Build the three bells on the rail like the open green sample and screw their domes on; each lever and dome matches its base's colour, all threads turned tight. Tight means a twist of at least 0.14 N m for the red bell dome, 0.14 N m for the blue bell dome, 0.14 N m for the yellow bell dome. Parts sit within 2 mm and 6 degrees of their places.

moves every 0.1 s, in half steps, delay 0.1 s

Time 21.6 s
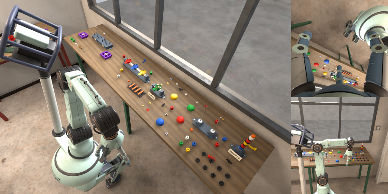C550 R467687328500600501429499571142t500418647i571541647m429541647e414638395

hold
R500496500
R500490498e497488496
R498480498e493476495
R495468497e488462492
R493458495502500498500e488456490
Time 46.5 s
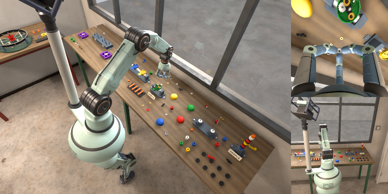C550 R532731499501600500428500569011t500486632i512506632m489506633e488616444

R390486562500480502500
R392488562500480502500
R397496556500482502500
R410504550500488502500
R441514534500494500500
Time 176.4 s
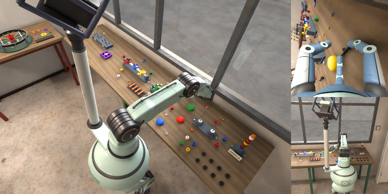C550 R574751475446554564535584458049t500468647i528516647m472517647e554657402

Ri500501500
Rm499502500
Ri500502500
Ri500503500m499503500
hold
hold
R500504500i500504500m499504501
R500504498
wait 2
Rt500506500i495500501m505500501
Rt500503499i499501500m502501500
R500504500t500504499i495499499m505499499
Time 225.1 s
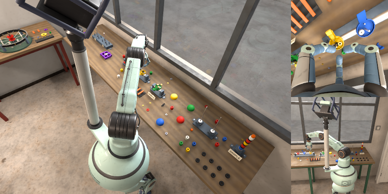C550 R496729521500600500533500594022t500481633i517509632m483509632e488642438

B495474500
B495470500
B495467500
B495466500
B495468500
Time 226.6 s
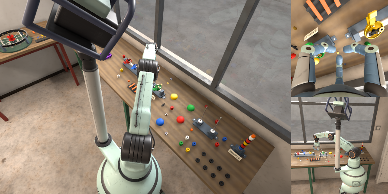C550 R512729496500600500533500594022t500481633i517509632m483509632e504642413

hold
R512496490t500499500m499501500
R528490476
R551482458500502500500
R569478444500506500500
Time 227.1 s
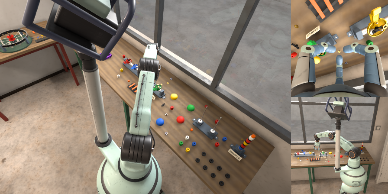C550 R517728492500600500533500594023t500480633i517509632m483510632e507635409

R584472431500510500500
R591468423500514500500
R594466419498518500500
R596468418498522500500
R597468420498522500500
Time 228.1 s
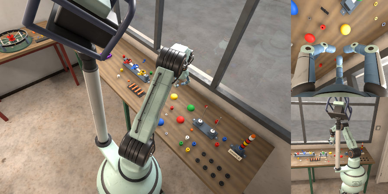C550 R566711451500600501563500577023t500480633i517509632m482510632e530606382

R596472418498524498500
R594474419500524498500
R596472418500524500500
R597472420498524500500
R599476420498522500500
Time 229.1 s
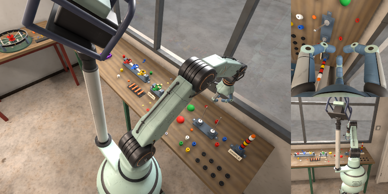C550 R616701408500600501589500545023t500480633i517509632m482510632e549605363

R598504418500524498500
R598502418500524498500
R598502418500524498500
R597506420500522498500
R584516429500520500500
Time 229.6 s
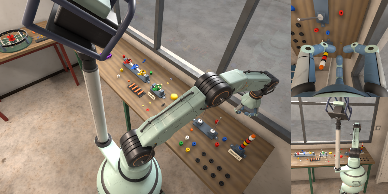C550 R646701384500600500598500522023t500480633i517509632m482510632e568621354

R568530442500518500500
R546556463500516498500
R525582481500516498500
R509608494500516498500
R504620499500514498500
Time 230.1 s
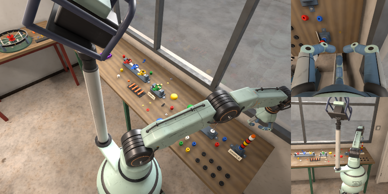C550 R659713373500600500600500507023t500480633i517509632m482510632e576635350

R500618502500510500500
R500602502500506500500
R500576500500504498500
R500548500500502498500
R500522500
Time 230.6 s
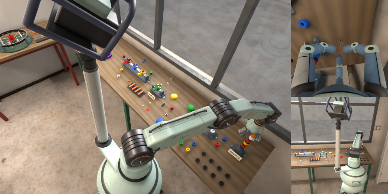C550 R659741373500600500600500499023t500480633i517509632m482510632e580649351

hold
hold
hold
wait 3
R500518502
R502538502
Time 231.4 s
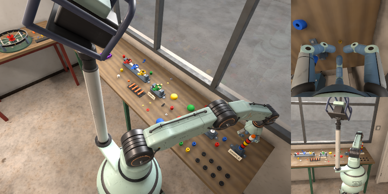C550 R659744373500600500600500498023t500480633i517509632m482510632e580650352

R504552501
R504556499
R502546500
R500528500
hold
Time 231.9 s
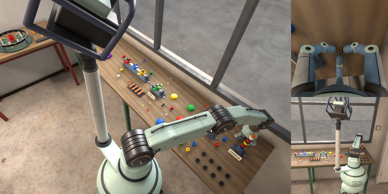C550 R660756373500600500600500498023t500480633i517509632m482510632e582660352

R500504500
hold
hold
Rt500505500i496498500m504498500
hold
hold
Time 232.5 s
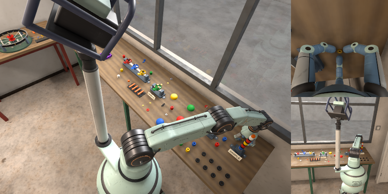C550 R660758373500600500600500498020t500483632i515509632m484509632e582661352

Rt500504500i496498500m504498500
Ri496498501m504498501
Rt500503501
Rt500504500i496498500m504498500
Rt500502500i499500500m501500500
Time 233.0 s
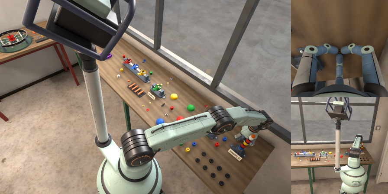C550 R660758373500600500600500498009t500488633i510506633m489507633e582661352

Rt500501499i497498498m503498498
Rt500501498i496497497m504497497
R500502500
R500494500i496498497m504498497
R500482500m503499498
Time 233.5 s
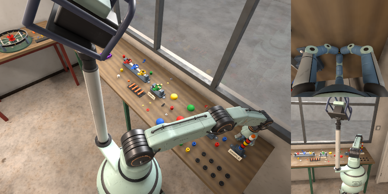C550 R660758373500600500600500498007t500488632i510505632m489506632e582661352

R500462500i497499498
R498442500
R500414500
R500396500
R500382498
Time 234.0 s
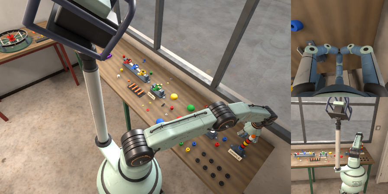C550 R660745373500600500600500498007t500488632i509505632m489506632e581652352

R498382498
R500380500
R500382500
R500394500
R498408498
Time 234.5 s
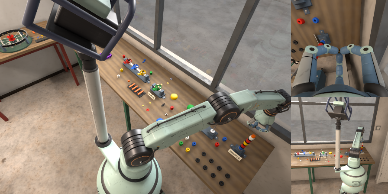C550 R660713373501600500600499498007t500488632i509505632m489506632e576636350

R488438490
R481462483
R475484478
R475496478
R483502487
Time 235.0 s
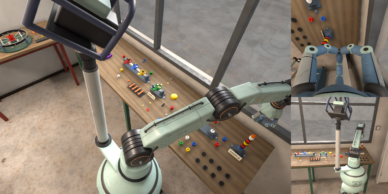C550 R656697370500600500600500498007t500488632i509505632m489506632e572625348

hold
hold
hold
R500500500
B500501500
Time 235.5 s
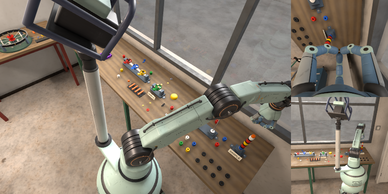C550 R654698368500600500600500498007t500488632i509505632m489506632e570622347

B500503500
B500506500
B500508500
B500511500
B500513500
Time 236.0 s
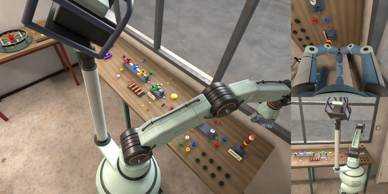C550 R652698371500600500600500498007t500488632i509505632m489506632e568622350

B500515500
Rm502498498 B501517500
B501519500
B500521500
B500523500
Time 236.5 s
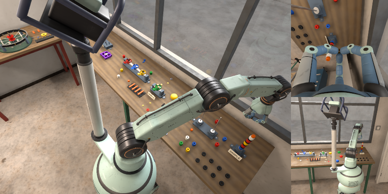C550 R647698377500600500600500498007t500488632i509505632m489506632e564622356

B500525500
B501526500
B501528500
B500530500
B500532500
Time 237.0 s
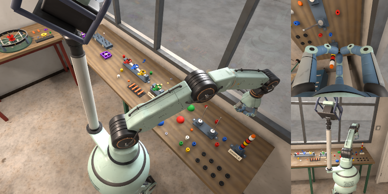C550 R637698389500600500600500498007t500488632i509505632m489506632e553622369

B501533500
B501534500
B500535500
B500537500
B501538500
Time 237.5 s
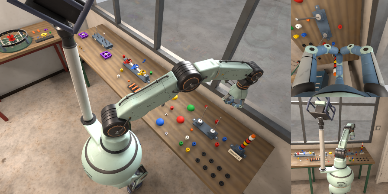C550 R624698404500600500600500498007t500488632i509505632m489506632e540622383

B501538500
B501539500
B500540500
B500540500
B501540500
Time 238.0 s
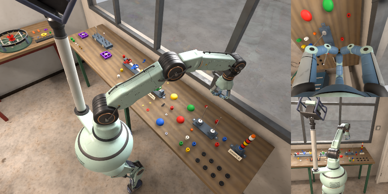C550 R610698420500600500600500498007t500488632i509505632m489506632e527622399

B501540500
B501540500
B501540500
B500540500
B500540500
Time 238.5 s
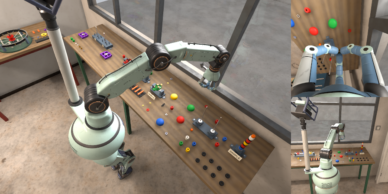C550 R597698437500600500600500498007t500488632i509505632m489506632e513622416

B501540500
B501539500
B501538500
B500536500
B500536500
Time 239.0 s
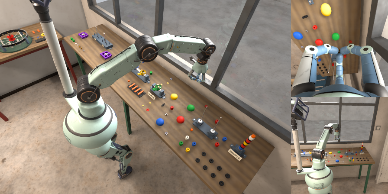C550 R584698452500600500600500498007t500488632i509505632m489506632e502622429

B501535500
B501534500
B500532500
B500531500
B501529500
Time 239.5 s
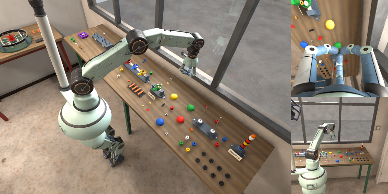C550 R571698467500600500600500498007t500488632i509505632m489506632e488622446

B501527500
B500526500
B500524500
B500522500
B500519500
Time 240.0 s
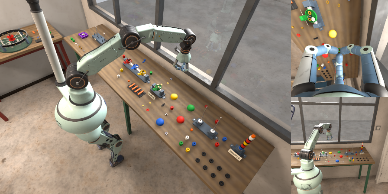C550 R563697477500600500600500498007t500488632i509505632m489506632e479622456

B501518500
B501516500
Rt500503498i498499499m502497499 B500513500
B500511500
B500509500
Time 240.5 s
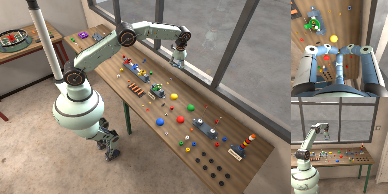C550 R558698483500600500600500498007t500488632i509505632m489505632e475622462

B500507500
B500504500
hold
hold
R489504508
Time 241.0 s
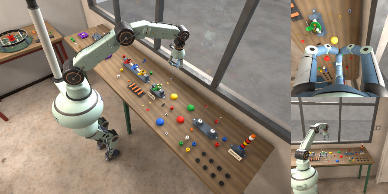C550 R556698485500600500600500498007t500489632i509505633m489505633e473622464

R472506522500498500500t500502499i498498498m503499498
R451510542500492500500
R433516556500484500500
R416522569500472500500
R406524575500464500500
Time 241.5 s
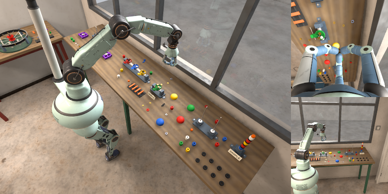C550 R545701495500600500600500507007t500489632i510505633m489505633e466615468

R403524578500460500500
R405526577500458500500
R407528577500458502500
R407528577500458502500
R405530577500458502500t500501499i497498498m504500498
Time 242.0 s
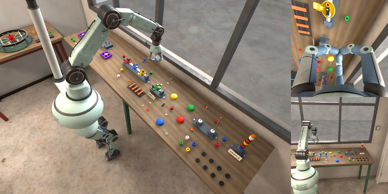C550 R516709518501600500588500548007t500489632i510505633m489505633e451604478

R405530577500458500500
R405534577500458500500
R407536577500458502500
R407538577500458502500
R406538575500458502500
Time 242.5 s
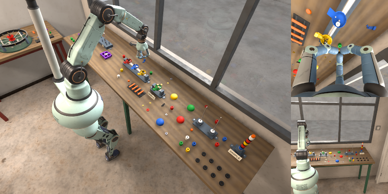C550 R491718538500600499563500578007t500488632i509505633m490506633e442603488

R406540575502458502500m502498498
R408538575502460502500
R416536569500470500500
R428534559500480500500
R449532542502488502500
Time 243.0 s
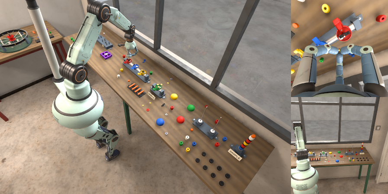C550 R467728557500600499535501594007t500488632i509505633m490506632e434609501

R474526523
R489516508
hold
hold
hold
hold
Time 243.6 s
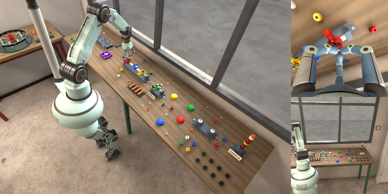C550 R464732560500600500534500594007t500488632i509505633m490506632e433611503

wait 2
R496508499
R493518497500500498500
R493522497
R498520498
R500518500
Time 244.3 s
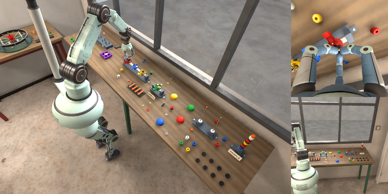C550 R463735560501600500534500594007t500488632i509505633m490506632e433612504

R500516500
R500510500i498499498m502497498
hold
hold
Ri498499499m502498498
